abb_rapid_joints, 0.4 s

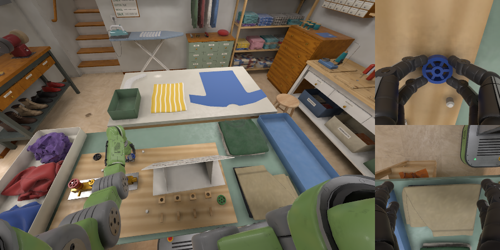R joints 85 -50 86 73 125 141 -50, 106 -496 186, 0 0 -100, 0 100 0, 126, tips 18 -74 147, 18 74 147, -18 74 147, -18 -74 147. L joints 14 26 11 50 147 105 -43, 574 321 25, 0 0 -100, 100 7 0, 28, tips 19 22 146, 18 -22 146, -18 -23 146, -18 22 146. Torso joints 827. Base. Camera 110 -8 850, 64 -7 -76, -10 -99 0
T_ROB_R: MoveAbsJ [85.4,-50.0,86.3,73.0,125.4,140.8,-49.9], vmax, fine, tool0;
T_ROB_R: g_MoveTo 126.1;
T_ROB_R: Set_thumb [18.4,-73.9,146.7];
T_ROB_R: Set_index [18.4,73.7,146.7];
T_ROB_R: Set_middle [-18.4,73.7,146.7];
T_ROB_R: Set_ring [-18.4,-73.7,146.7];
T_ROB_L: MoveAbsJ [14.0,26.2,11.1,49.5,146.9,104.9,-43.1], vmax, fine, tool0;
T_ROB_L: g_MoveTo 28.5;
T_ROB_L: Set_thumb [18.5,22.4,146.1];
T_ROB_L: Set_index [18.4,-22.1,146.0];
T_ROB_L: Set_middle [-18.4,-22.8,146.1];
T_ROB_L: Set_ring [-18.4,22.2,146.3];
Set_torso [826.5];
Set_base [0.0,0.0,0.0];

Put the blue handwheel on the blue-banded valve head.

T_ROB_R: Set_index [18.4,73.6,146.7];
T_ROB_R: Set_middle [-18.4,73.6,146.7];
T_ROB_R: Set_ring [-18.4,-73.6,146.7];
T_ROB_L: MoveAbsJ [14.9,23.4,18.3,53.7,140.7,117.1,-50.2], vmax, fine, tool0;
T_ROB_L: g_MoveTo 13.5;
T_ROB_L: Set_thumb [18.2,15.7,144.1];
T_ROB_L: Set_index [18.4,-10.7,142.5];
T_ROB_L: Set_middle [-18.4,-11.2,142.6];
T_ROB_L: Set_ring [-18.4,9.9,142.4];
